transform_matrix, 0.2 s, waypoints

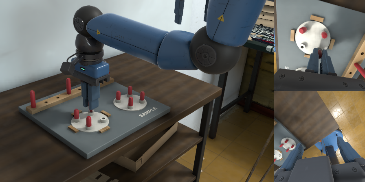R 526 83 239, 0 0 -100, 0 -100 0, 94. L 396 443 58, 0 0 -100, 86 50 0, 11. Base. Camera -366 613 493, 83 -33 -45, -34 -94 5
right matrix: 1.000 0.000 0.001 0.526 0.000 -1.000 0.001 0.083 0.001 -0.001 -1.000 0.239; gripper: 0.094
left matrix: -0.502 0.865 -0.001 0.396 0.865 0.502 -0.005 0.443 -0.003 -0.003 -1.000 0.058; gripper: 0.011
base: 0.000 0.000 0.000

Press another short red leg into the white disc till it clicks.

right matrix: 1.000 0.000 0.002 0.525 0.000 -1.000 0.002 0.083 0.002 -0.002 -1.000 0.239
left matrix: -0.503 0.864 0.000 0.397 0.864 0.503 -0.004 0.443 -0.003 -0.002 -1.000 0.049; gripper: 0.000
